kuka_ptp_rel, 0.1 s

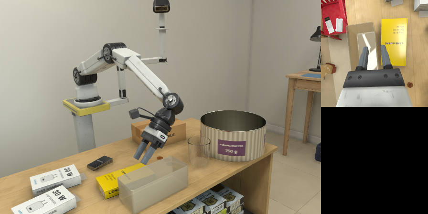R joints -5 64 56 -45 72 -66, 716 -80 989, 0 -68 -73, -100 0 0, 29. Camera 1292 -419 1339, -78 56 -28, 60 80 -5

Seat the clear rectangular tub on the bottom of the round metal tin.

PTP_REL {A1 -0.01, A2 0.13, A3 0.13, A4 -0.06, A5 -0.17, A6 0.20}
